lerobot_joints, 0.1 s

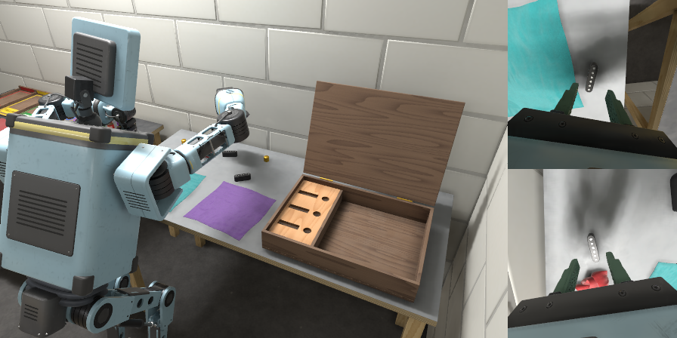R joints 129 26 -102 62 101 -85 -73, 655 -222 86, 0 1 -100, -96 -30 0, 50. L joints 125 34 -91 121 -87 89 -120, 411 105 81, 0 0 -100, 47 88 0, 51. Torso joints 344. Base. Camera -640 -835 891, 77 30 -56, 34 -94 -3
{"right_j1.pos": 129.2, "right_j2.pos": 26.2, "right_j3.pos": -102.2, "right_j4.pos": 61.5, "right_j5.pos": 100.8, "right_j6.pos": -85.3, "right_j7.pos": -73.0, "right_grip.pos": 45, "left_j1.pos": 124.6, "left_j2.pos": 33.5, "left_j3.pos": -90.8, "left_j4.pos": 121.1, "left_j5.pos": -87.2, "left_j6.pos": 89.4, "left_j7.pos": -120.3, "left_grip.pos": 46, "t1.pos": 343.8, "forward.pos": 0.0, "left.pos": 0.0, "turn_left.pos": 0.0}

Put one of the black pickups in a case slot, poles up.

{"right_j1.pos": 129.0, "right_j2.pos": 26.2, "right_j3.pos": -102.2, "right_j4.pos": 61.6, "right_j5.pos": 100.6, "right_j6.pos": -85.2, "right_j7.pos": -73.2, "right_grip.pos": 45, "left_j1.pos": 124.4, "left_j2.pos": 33.4, "left_j3.pos": -91.0, "left_j4.pos": 121.2, "left_j5.pos": -87.6, "left_j6.pos": 89.4, "left_j7.pos": -120.1, "left_grip.pos": 46, "t1.pos": 343.8, "forward.pos": 0.0, "left.pos": 0.1, "turn_left.pos": 0.0}
